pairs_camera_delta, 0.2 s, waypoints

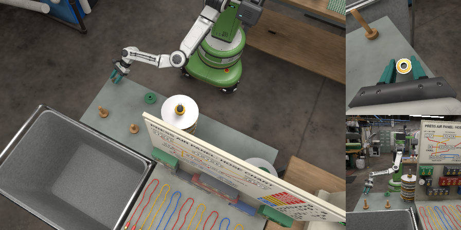R -389 -236 1712, -59 70 39, -64 -71 29, 40. Base. Camera 1548, -1 -37 -93

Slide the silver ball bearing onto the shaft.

position x=+26 y=+2 z=-45 rotation rx=-0.1 ry=-1.2 rz=-3.0 grip=-39 | base forward=+0 left=+0 turn_left=+0.0
